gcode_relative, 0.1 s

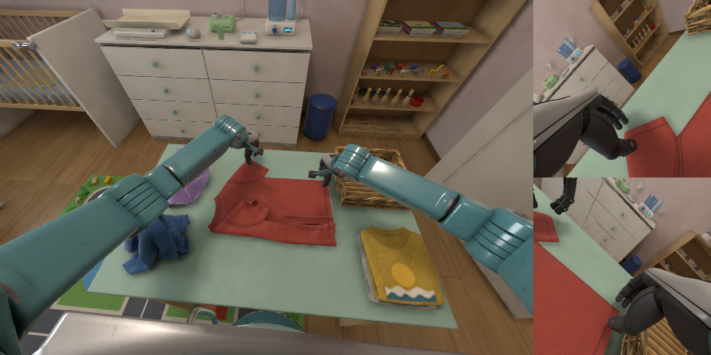R 573 -150 828, 0 0 -100, 100 0 0, 28, tips 15 25 124, 21 68 125, 4 68 125. L 648 106 829, -2 0 -100, -98 20 2, 30, tips 15 -24 124, 21 -69 125, 4 -69 125. Base. Camera 136 6 1375, 61 5 -79, 9 -100 0

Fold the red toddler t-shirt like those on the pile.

T1 G91 G1 X-0.1 Y0.0 Z-5.2
T2 G91 G1 X0.2 Y-0.5 Z-5.5 A0.1 B-0.3 C-1.2 S30.0
